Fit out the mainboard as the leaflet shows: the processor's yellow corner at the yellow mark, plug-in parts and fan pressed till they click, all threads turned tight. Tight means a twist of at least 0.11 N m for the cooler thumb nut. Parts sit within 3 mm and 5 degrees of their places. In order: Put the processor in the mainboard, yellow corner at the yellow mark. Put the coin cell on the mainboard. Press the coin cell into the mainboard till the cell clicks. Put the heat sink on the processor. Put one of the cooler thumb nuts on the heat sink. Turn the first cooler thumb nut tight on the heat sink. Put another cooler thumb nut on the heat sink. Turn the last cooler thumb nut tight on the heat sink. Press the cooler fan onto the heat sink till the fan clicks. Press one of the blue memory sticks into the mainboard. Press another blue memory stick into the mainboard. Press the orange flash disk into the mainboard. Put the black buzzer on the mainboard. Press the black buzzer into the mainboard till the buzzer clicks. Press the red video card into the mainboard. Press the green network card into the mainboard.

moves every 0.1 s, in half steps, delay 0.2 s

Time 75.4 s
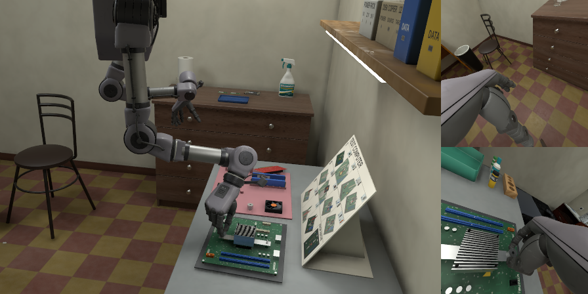C522 R514662497500600500437500422006t514531624i522560625m505545563r488543556l472540551e449601527 L476640684538592507576473441096t515512623i526395624m505394625r484394622l460398603e400594639

Rt500499500i500501500
hold
Rt500499500i500501500
Ri500501500
Rt500498500i500502500
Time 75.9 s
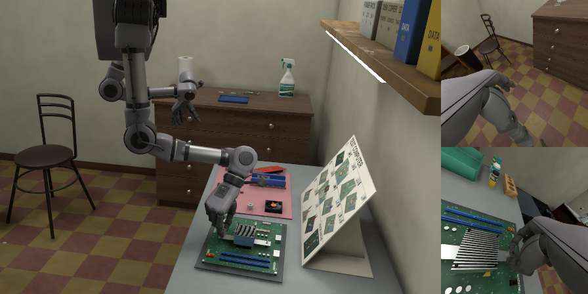C522 R513662497500600500437500422009t514529624i522562625m505545563r488543556l472540551e449601527 L476640684538592507576473441096t515512623i526395624m505394625r484394622l460398603e400594639

Rt500498500i500502500
hold
Ri500502500m500499504r500498504l500499503
R500498500500498500500t501500500m500500506r500499505l501498505
R500492500500480500500m500500506r500499505l501498506
R499484498500456500500i500501500m500500506r500499505l500498505
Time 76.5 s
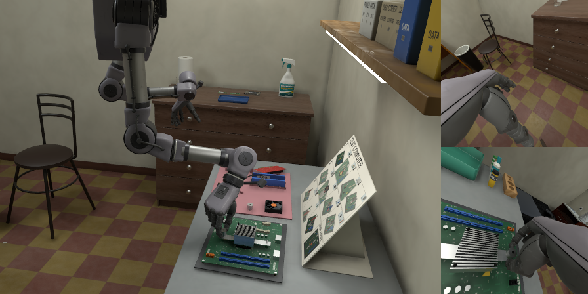C522 R513662497500600500437500422012t514527624i522565625m505544565r488542558l472540553e449601527 L476640684538592507576473441096t515512623i526395624m505394625r484394622l460398603e400594639

R497484497500424498500m500499505r500499505
R497486495500400498500r500499504l500500502
R499488498500386500500m500500502l500500501
R501490496498384500500
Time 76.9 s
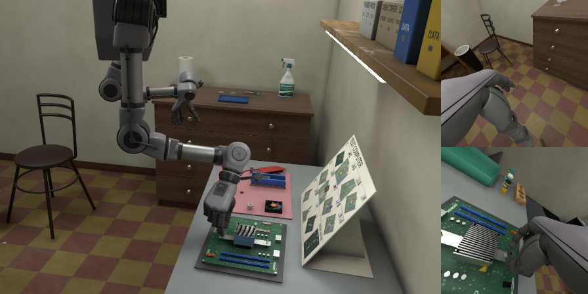C522 R513659497500600501472501404012t515527624i522566625m505543573r489541564l473537558e437600528 L476640684538592507576473441096t515512623i526395624m505394625r484394622l460398603e400594639

R503494497499384498500
R501498496500382498500
R500500498502384499500
R502500499502384499500
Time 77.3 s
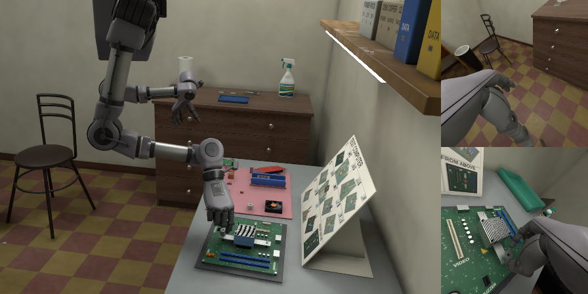C522 R513658496499600499551500414012t515527624i522566625m505544574r489540566l473538559e418595518 L476640684538592507576473441096t515512623i526395624m505394625r484394622l460398603e400594639

R504498499503384497500
R504498499503386497500
R502500499502388499500
R504500499502392500500
